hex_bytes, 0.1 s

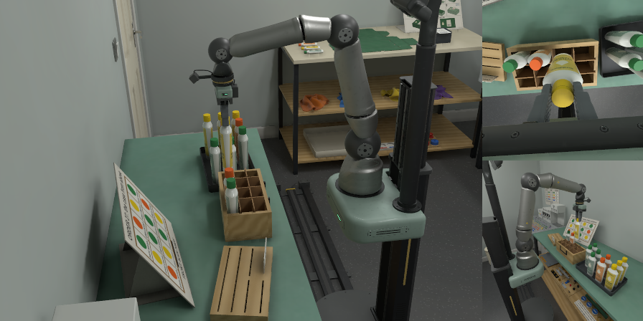R -79 686 1567, 0 100 -1, -11 1 99, 28. Base. Camera 1032, -2 47 88, 100 4 0

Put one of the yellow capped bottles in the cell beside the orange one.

7FE8028DF800800800FFF800800800
